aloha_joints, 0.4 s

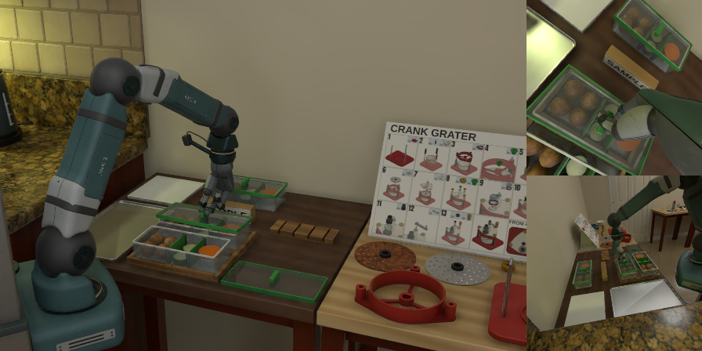R joints -25 22 101 61 -7, 445 194 80, -55 -34 -76, 64 41 -65, 0, tips 45 56 112, 20 45 119, 5 40 64. Torso joints 487. Base. Camera -136 -1217 797, 43 82 -38, 89 -46 -1
[-0.440, 0.380, 1.758, 1.061, -0.122, 0.00, 0.045, 0.056, 0.112, 0.020, 0.045, 0.119, 0.005, 0.040, 0.064, 0.487, 0.000, 0.000, 0.000]

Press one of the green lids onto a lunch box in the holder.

[-0.438, 0.331, 1.835, 0.965, -0.129, 0.00, 0.040, 0.053, 0.115, 0.021, 0.048, 0.120, 0.005, 0.041, 0.065, 0.487, 0.000, 0.000, 0.000]
